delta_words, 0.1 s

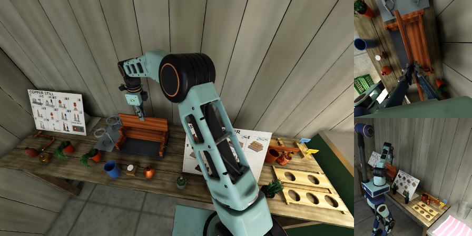R -196 503 515, 0 100 2, 16 -2 99, 8. Base. Camera 759, 0 71 71, 100 0 0

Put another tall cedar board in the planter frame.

R left 26 down 12 tipnear 1 tipleft 1 close 8 B500500500
